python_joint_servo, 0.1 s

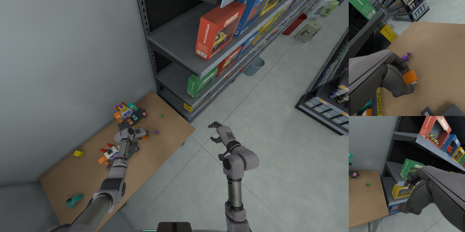R joints -21 4 136 20 -58 0, 404 -214 331, 31 29 -90, 94 7 34, 50, tips 15 15 124, 23 79 125, 5 79 125, -11 40 66, -27 37 60. L joints 10 8 64 45 -59 -74, 452 248 38, 0 0 -100, -57 82 0, 33, tips 15 -22 124, 22 -69 126, 5 -70 125, -11 -40 64, -27 -38 58. Torso joints 670. Base. Head 0 66. Camera 220 0 980, 41 0 -91, 0 -100 0
right.servo_j([-0.367, 0.076, 2.373, 0.353, -1.009, 0.007])
right.gripper.move(0.050)
right.move_thumb(0.015, 0.015, 0.124)
right.move_index(0.023, 0.079, 0.125)
right.move_middle(0.005, 0.079, 0.125)
right.move_ring(-0.011, 0.040, 0.066)
right.move_little(-0.027, 0.037, 0.060)
left.servo_j([0.173, 0.139, 1.119, 0.785, -1.025, -1.293])
left.gripper.move(0.033)
left.move_thumb(0.015, -0.022, 0.124)
left.move_index(0.022, -0.069, 0.126)
left.move_middle(0.005, -0.070, 0.125)
left.move_ring(-0.011, -0.040, 0.064)
left.move_little(-0.027, -0.038, 0.058)
torso.move(0.670)
base.move(0.000, 0.000, 0.000)
head.move(0.001, 1.153)

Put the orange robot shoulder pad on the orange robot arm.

right.servo_j([-0.366, 0.075, 2.373, 0.352, -1.009, 0.006])
right.move_thumb(0.015, 0.014, 0.124)
left.servo_j([0.027, 0.165, 1.433, 0.710, -1.048, -0.970])
left.gripper.move(0.018)
left.move_thumb(0.016, -0.037, 0.121)
left.move_index(0.021, -0.060, 0.124)
left.move_middle(0.005, -0.063, 0.123)
left.move_ring(-0.011, -0.040, 0.061)
left.move_little(-0.027, -0.038, 0.056)
